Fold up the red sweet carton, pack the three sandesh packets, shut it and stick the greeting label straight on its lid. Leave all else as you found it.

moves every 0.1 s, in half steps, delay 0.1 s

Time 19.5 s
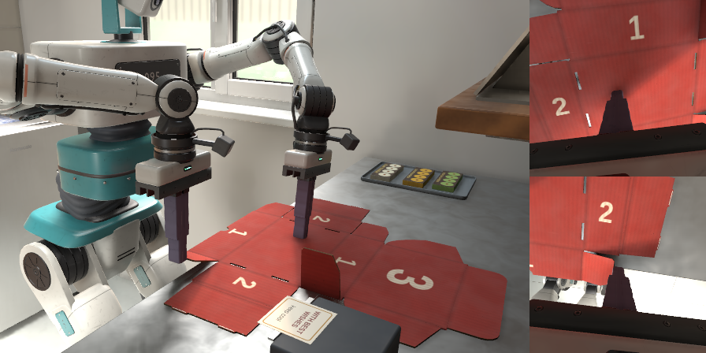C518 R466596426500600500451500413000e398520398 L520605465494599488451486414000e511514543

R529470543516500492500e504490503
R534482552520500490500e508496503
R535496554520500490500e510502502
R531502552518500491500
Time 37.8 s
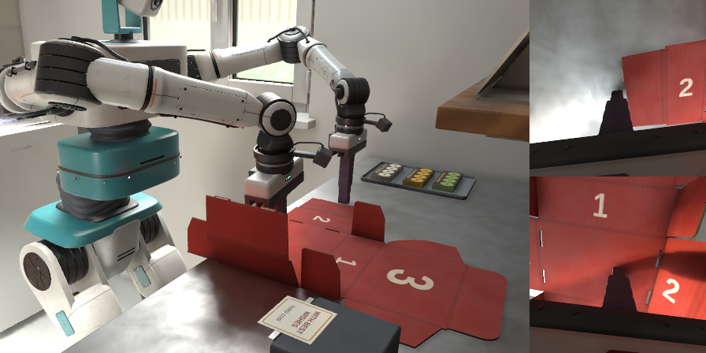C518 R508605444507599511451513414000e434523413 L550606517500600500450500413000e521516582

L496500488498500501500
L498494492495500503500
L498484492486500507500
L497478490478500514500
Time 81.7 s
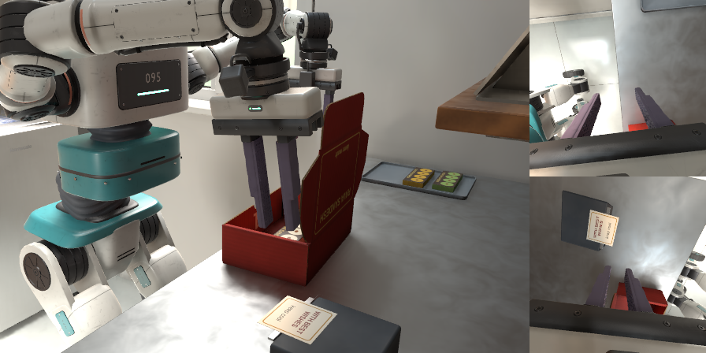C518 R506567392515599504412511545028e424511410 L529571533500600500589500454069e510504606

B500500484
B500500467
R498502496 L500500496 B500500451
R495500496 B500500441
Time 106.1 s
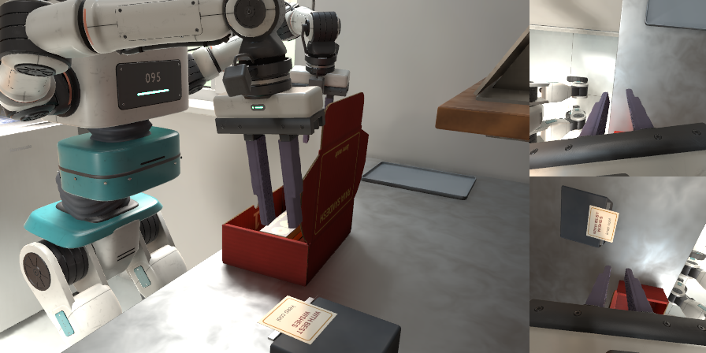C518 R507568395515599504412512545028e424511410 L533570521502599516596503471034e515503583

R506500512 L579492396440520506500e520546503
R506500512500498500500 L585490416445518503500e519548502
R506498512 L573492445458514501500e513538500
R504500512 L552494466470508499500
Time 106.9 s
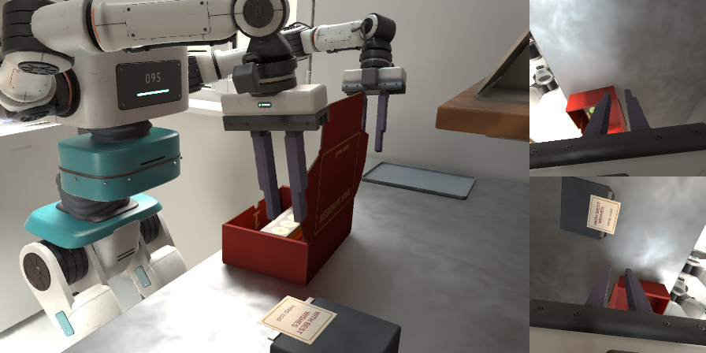C518 R509567399516599504411512545028e425510411 L557567494494592461589487455028e520516583

hold
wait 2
L499500498
hold
hold
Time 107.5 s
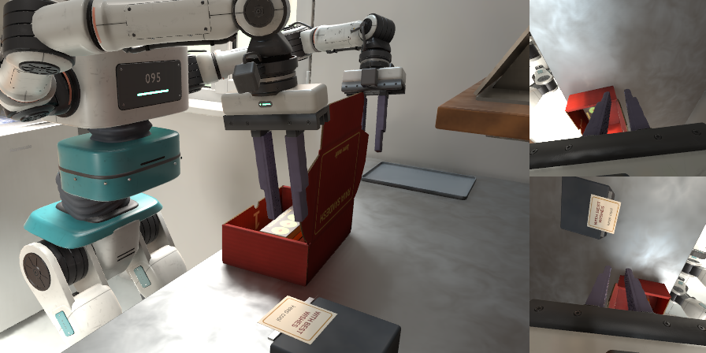C518 R509567399516599504411512545028e425510411 L557567494494592461589487456028e520516583

hold
R505500509499500498500 L495500491
R509500518 L490500480
R515500528 L484500470
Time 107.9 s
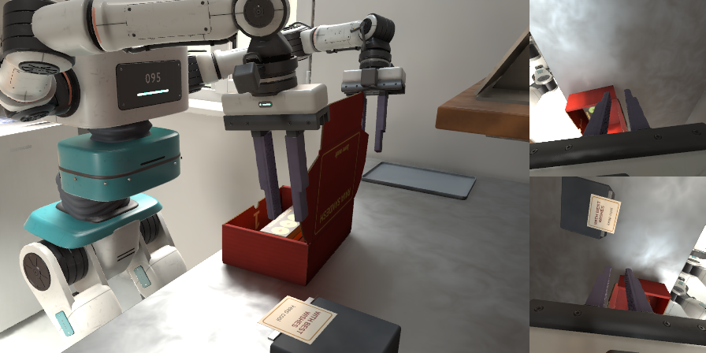C518 R510567401516599503412513545028e425510411 L556567493494592461589487456028e520515581

R518500536 L481500463
R516502532 L483502466499500498500
R509500522499500498488 L486502478499502498488
R498500514 L487500493
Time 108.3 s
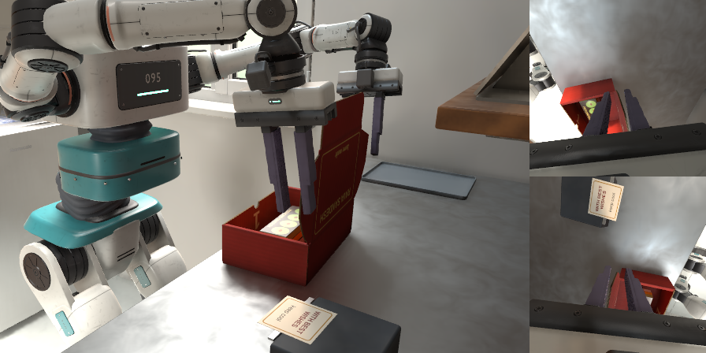C518 R513568407516599503412513545028e428510413 L553568485495592461588486455028e520515577

R488500508500500500480 L487498502500500500480
R487500505 L488500506
R489500505 L488502506
R493502504
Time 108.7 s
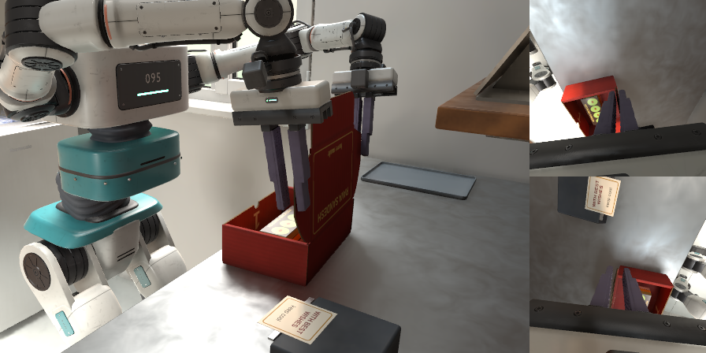C518 R511567409517599503412514545009e426509412 L550568486495592461588486455006e520515579

hold
hold
R500500500
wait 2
R498500501500500500497 L498500501500500500497
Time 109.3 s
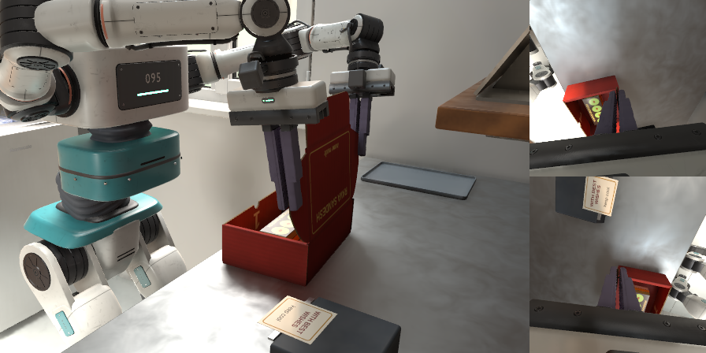C518 R511568409517599503412514545007e425509411 L549568486495592461588486455005e520515579

hold
L498500501
R498500501500502500500 L498500501500498500500
R494500505502514499500 L493500504498486501500
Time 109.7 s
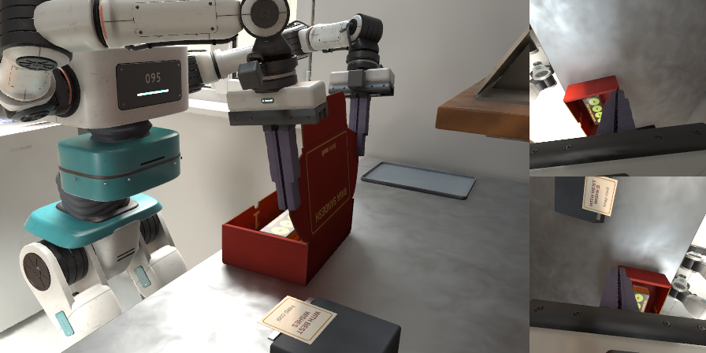C518 R510568410517599503412514545002e424509411 L549568486495592461588486455002e520515580

R488502508504528498500 L486502507496472502500
R482502514504542495500 L477504507495458503500
R478504518506554495500 L471504506492448502506
R477504525508562494500e464480491 L466506504490440503500e483470536
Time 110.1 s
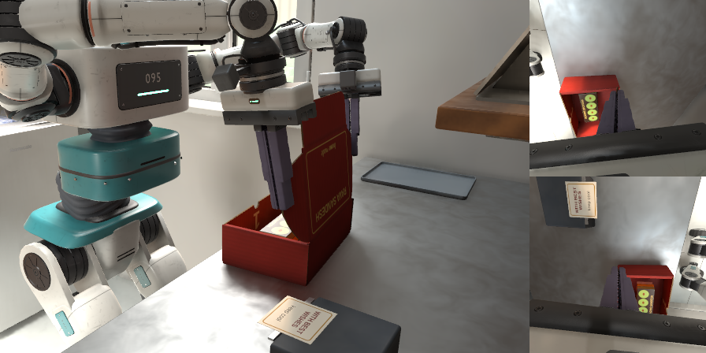C518 R507568412520598501426514566002e420508409 L546568488505590458597486480002e519513586

R477504530508566494500e467476497 L462506501491434505500
R481504532510568493500e473478500 L460506496488432504500
R484506535510568493500 L461508491488434504500
R489506535509566491500 L464508487488436504500
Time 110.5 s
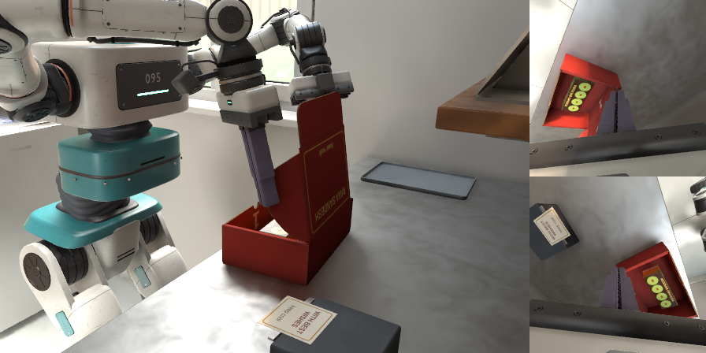C518 R503570418525597496467512594002e412504408 L538569488525587457595487530002e515505592

R493506535509562491500 L467508483487438502500
R498506535508560489500 L468508482487440502500
R501506533508558489500 L472508481487442502500
R504504529508552489500e507474519 L476508479487448502500
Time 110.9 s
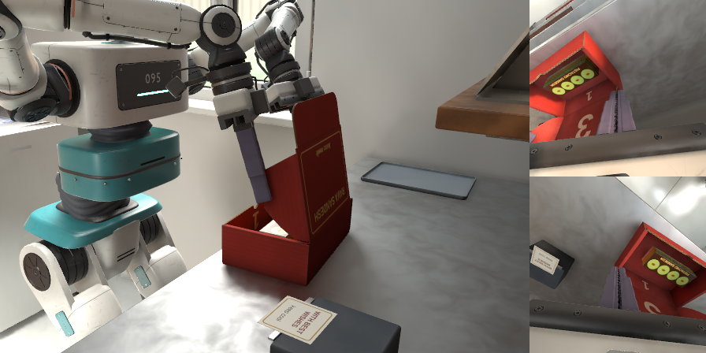C518 R501571426529595489515507599002e410499409 L531571484544583465570493571002e512497582

R504504525508546489500 L481508481488456499500
R502506521505536488500 L483508484487466497500
R501508515500526487500 L486510489488476495500
R496510509494512485500 L487514496490488489500
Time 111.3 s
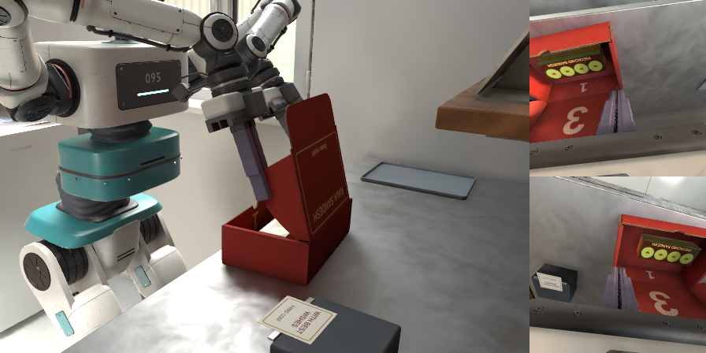C518 R502573431534593483545500589002e411495413 L527572481555578472545500589002e509493569

R491514505491504482500e481504489 L487518502491496482500
R488518504489500479500e481518481 L488522504490500480500
R488522504489500479500e485518483 L489524505489500479500
R491522505489500479500e491522482 L491526505490500476500e491508457
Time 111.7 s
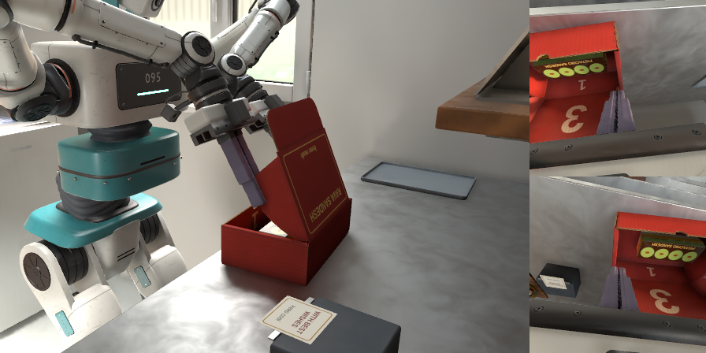C518 R500576432547585476548498588002e408496411 L525576481567567467543502590002e507492563

R491522505487498480500e496532479 L491526505491500478500e492512450
R492520502488498481500 L493524504493502481500e497518454
R496516502490498485500 L496520502494502485500e498520461
R498510501493500490500 L498516501495500489500
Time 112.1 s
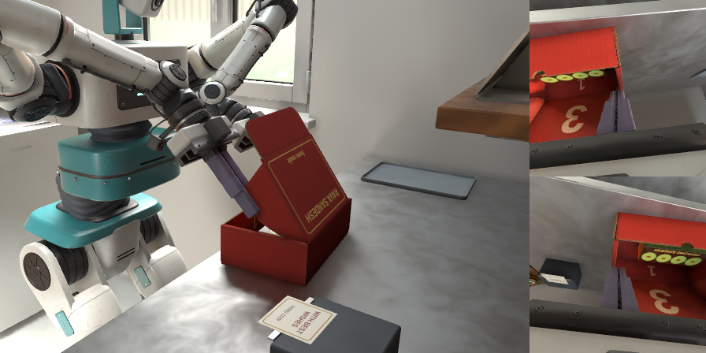C518 R498580433561573469546498589002e406502407 L523580482577551462544501590002e506495553

R498508501495500496500 L497512499496500493500
R500506500497500499500
L500506500
R500500500501500502500
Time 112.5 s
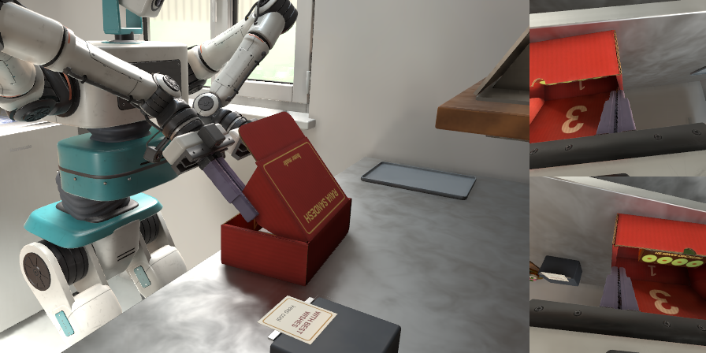C518 R498582433565569467546499589002e407504406 L523581483579546461544501590002e506497548

hold
hold
R501500502499500503512
hold
R500502500501500502500
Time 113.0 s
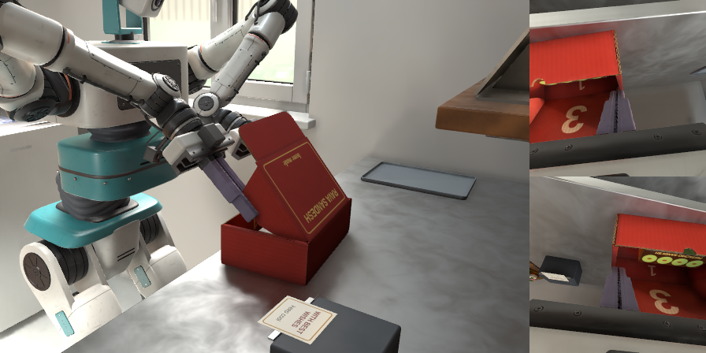C518 R498582433565569467546499589002e407504406 L523581483579546461544501590002e506497548

R500502500
hold
hold
R500500500501500502500
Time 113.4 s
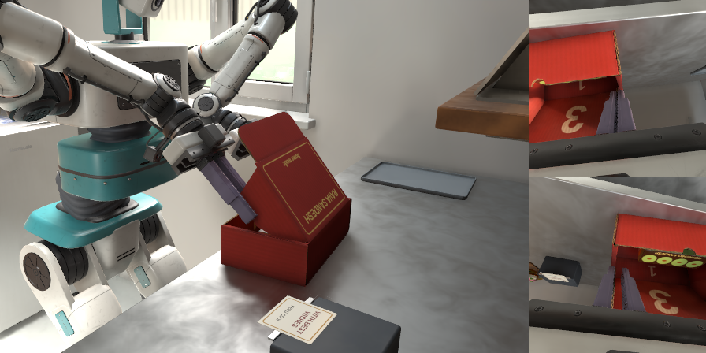C518 R498582433564569468546499589014e407504406 L523581483580546461544501590002e506497548

R491500505505500509500e494504496
R479498511508500516500e487508493
R462498513510500524500
R453496509513498529500
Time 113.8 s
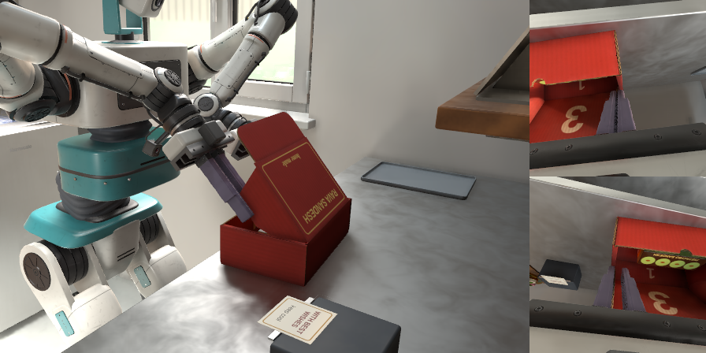C518 R494582435558576471546499589014e404504405 L523581483579546460544501590002e506497548

R456486484509492522500
R465478457502484513507
R481464442496468509500
R499450442493450508514
